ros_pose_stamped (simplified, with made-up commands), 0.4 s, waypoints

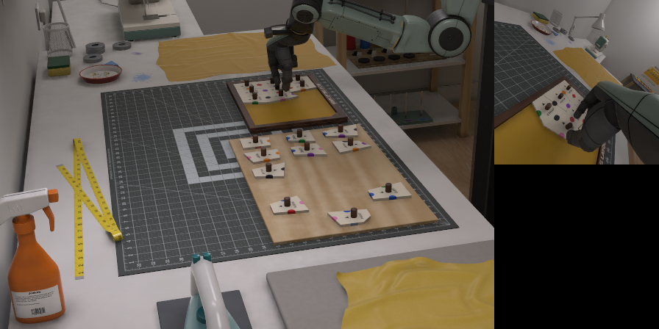R 372 -425 55, 0 0 -100, -37 -93 0, 15, tips 19 32 148, 21 81 150, 8 52 89, -13 48 79. Base. Camera 1790 1010 795, -60 -67 -44, -73 68 -5
pose: {position: {x: 0.3722, y: -0.4252, z: 0.0552}, orientation: {x: 0.982, y: -0.190, z: 0.000, w: 0.000}}
gripper: {position: 0.0153}
thumb: {thumb_x: 0.0189, thumb_y: 0.0320, thumb_z: 0.1482}
index: {index_x: 0.0205, index_y: 0.0807, index_z: 0.1496}
middle: {middle_x: 0.0075, middle_y: 0.0522, middle_z: 0.0893}
ring: {ring_x: -0.0133, ring_y: 0.0485, ring_z: 0.0794}
base: {forward: 0.0000, left: 0.0000, turn_left: 0.000}

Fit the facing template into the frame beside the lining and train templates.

pose: {position: {x: 0.3851, y: -0.3887, z: 0.0742}, orientation: {x: 0.999, y: -0.036, z: -0.001, w: 0.001}}
gripper: {position: 0.0114}
thumb: {thumb_x: 0.0199, thumb_y: 0.0350, thumb_z: 0.1482}
index: {index_x: 0.0204, index_y: 0.0790, index_z: 0.1495}
middle: {middle_x: 0.0074, middle_y: 0.0525, middle_z: 0.0892}
ring: {ring_x: -0.0134, ring_y: 0.0481, ring_z: 0.0796}
